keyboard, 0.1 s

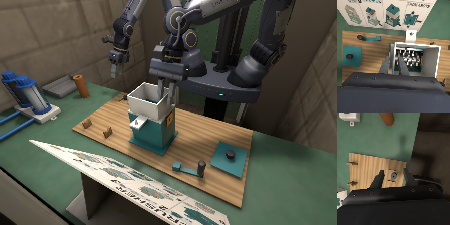R -277 368 772, -31 94 -13, 23 21 95, 54. L -19 298 430, -16 94 -30, -89 -1 46, 24. Camera 513, -1 63 77, 100 2 0

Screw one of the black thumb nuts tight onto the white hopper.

L> d2 r10 w6 z33
